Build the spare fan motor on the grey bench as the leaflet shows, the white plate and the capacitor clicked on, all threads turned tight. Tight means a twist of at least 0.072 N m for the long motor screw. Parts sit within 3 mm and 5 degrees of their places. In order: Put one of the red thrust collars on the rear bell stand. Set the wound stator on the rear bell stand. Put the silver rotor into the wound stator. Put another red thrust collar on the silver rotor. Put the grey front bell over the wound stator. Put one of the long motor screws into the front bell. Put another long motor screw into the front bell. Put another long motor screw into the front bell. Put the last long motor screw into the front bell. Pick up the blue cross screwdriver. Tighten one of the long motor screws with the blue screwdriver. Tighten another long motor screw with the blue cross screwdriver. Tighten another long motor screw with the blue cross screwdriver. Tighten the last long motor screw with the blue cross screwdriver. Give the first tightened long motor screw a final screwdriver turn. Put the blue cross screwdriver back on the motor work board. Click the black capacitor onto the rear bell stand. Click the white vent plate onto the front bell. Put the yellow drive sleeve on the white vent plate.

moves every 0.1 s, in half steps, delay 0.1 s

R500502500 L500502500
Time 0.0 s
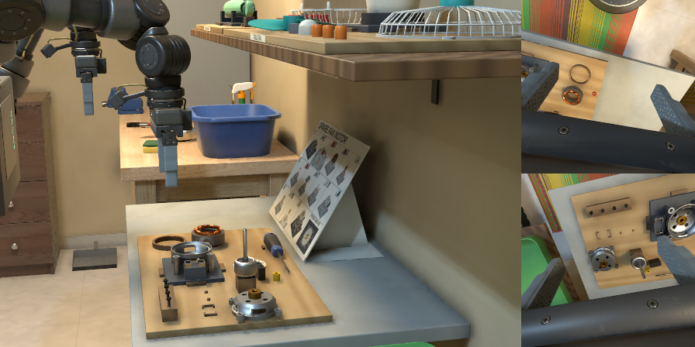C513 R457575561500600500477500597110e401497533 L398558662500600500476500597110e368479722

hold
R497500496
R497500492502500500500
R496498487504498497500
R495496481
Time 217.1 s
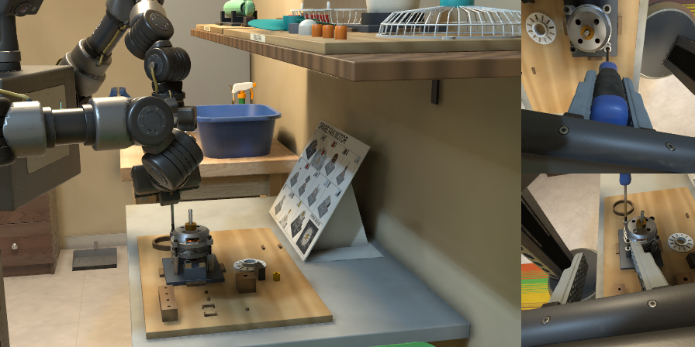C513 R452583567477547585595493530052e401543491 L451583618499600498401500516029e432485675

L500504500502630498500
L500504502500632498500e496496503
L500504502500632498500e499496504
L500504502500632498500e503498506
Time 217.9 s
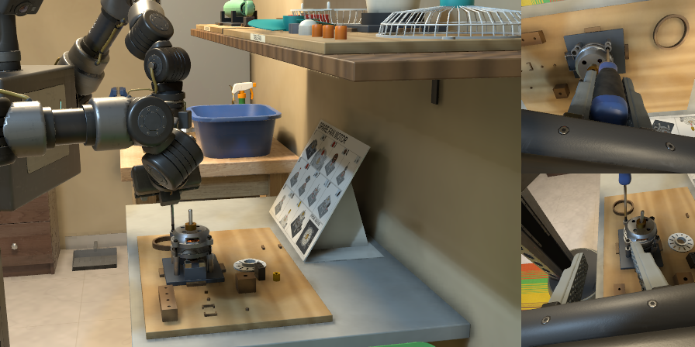C513 R452583567477547585595493530052e401543491 L451583618500600499517501598029e429483673

L500504500
hold
L500500500500488500500
L502494500500470500500
L502492500500438500500
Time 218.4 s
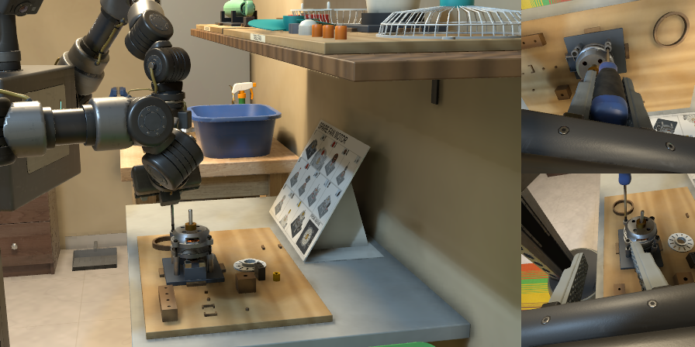C513 R452583567477547585595493530052e401543491 L451583618500600499517501599029e428483673

L500494500500404500500
L500498500500380500500
L500500500500370500500
L500502500500368500500e519512513
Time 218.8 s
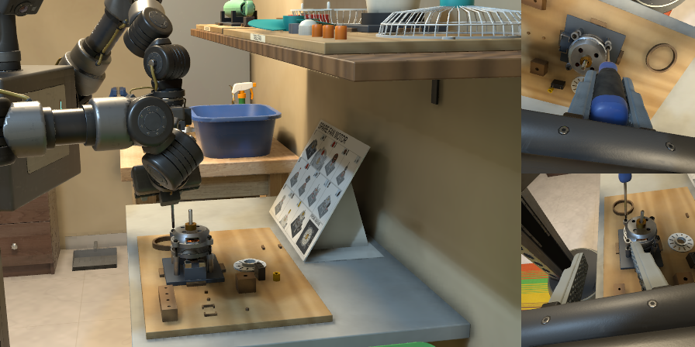C513 R452583567477547585595493530052e401543491 L451581617500600499460501592029e432484675

L500504500498368502500
L500502500498368502500
L500502502500370502500
L500502502500368502500e515512505
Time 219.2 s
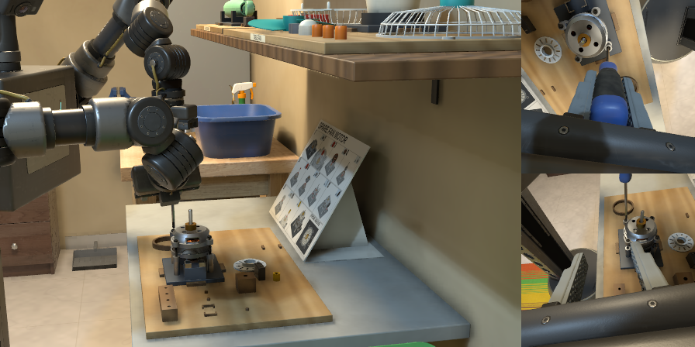C513 R452583567477547585595493530052e401543491 L451581617500600498404500526029e437488678

L500502500500368500500
L498502498500366500500
L498502500500368502500
L500502502500370502500
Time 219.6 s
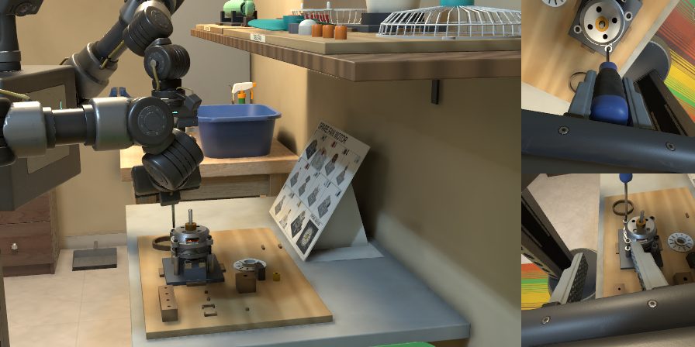C513 R452583567477547585595492530052e401543491 L451581617500600499420500440029e441492679

L500502502500370502500e515514503
L500502500500368502500
L498502498500368502500
L498502500500368502500
